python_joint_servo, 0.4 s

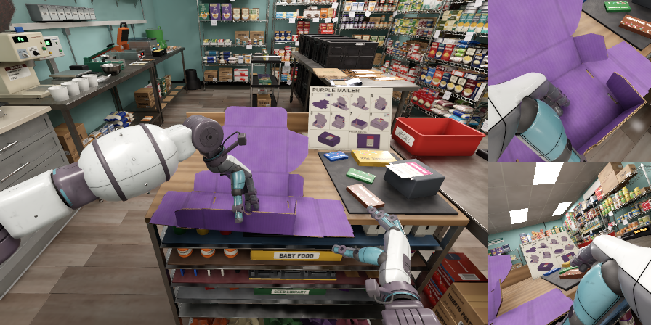R joints 16 10 6 129 -14 -32 77, 671 -298 31, 87 31 -38, 47 -74 47, 119, tips 21 -14 152, 30 130 154, 6 130 154. L joints 100 33 -72 91 84 -76 44, 734 -6 48, -51 -21 -83, -83 35 42, 107, tips 26 10 153, 30 -124 155, 7 -110 154. Torso joints 437. Base. Head 0 31. Camera 222 0 514, 85 0 -52, 0 -100 0
right.servo_j([0.279, 0.183, 0.100, 2.243, -0.250, -0.553, 1.337])
right.gripper.move(0.119)
right.move_thumb(0.021, -0.014, 0.152)
right.move_index(0.030, 0.130, 0.154)
right.move_middle(0.006, 0.130, 0.154)
left.servo_j([1.742, 0.569, -1.265, 1.583, 1.464, -1.331, 0.761])
left.gripper.move(0.107)
left.move_thumb(0.026, 0.010, 0.153)
left.move_index(0.030, -0.124, 0.155)
left.move_middle(0.007, -0.110, 0.154)
torso.move(0.437)
base.move(0.000, 0.000, 0.000)
head.move(0.000, 0.548)

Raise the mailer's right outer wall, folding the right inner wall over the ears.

right.servo_j([0.347, 0.156, 0.091, 2.135, -0.339, -0.478, 1.389])
right.move_thumb(0.022, -0.014, 0.151)
right.move_middle(0.006, 0.131, 0.154)
left.servo_j([1.729, 0.561, -1.270, 1.561, 1.480, -1.335, 0.739])
left.gripper.move(0.111)
left.move_thumb(0.022, 0.006, 0.154)
left.move_index(0.030, -0.126, 0.155)
left.move_middle(0.006, -0.127, 0.155)
